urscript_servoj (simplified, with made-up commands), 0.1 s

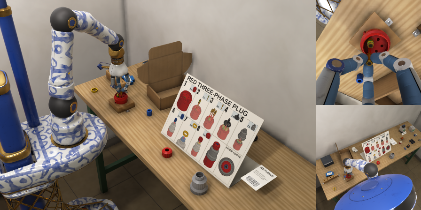R joints -39 8 -11 125 1 47 6, 364 163 975, 1 -1 -100, 93 37 0, 7, tips 0 -10 147, 11 6 146, -10 6 146. Torso joints 533. Base. Camera -126 -1267 1980, 35 73 -59, 90 -44 -2
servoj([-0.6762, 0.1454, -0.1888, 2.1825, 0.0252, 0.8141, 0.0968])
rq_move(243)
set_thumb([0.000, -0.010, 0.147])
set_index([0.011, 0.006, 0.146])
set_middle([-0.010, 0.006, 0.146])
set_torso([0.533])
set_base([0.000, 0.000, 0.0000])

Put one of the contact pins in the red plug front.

servoj([-0.6704, 0.1824, -0.1846, 2.2066, 0.0360, 0.7533, 0.0875])
rq_move(255)
set_thumb([0.000, -0.001, 0.143])
set_index([0.001, 0.000, 0.140])
set_middle([0.000, 0.000, 0.140])
set_base([0.000, 0.000, 0.0001])
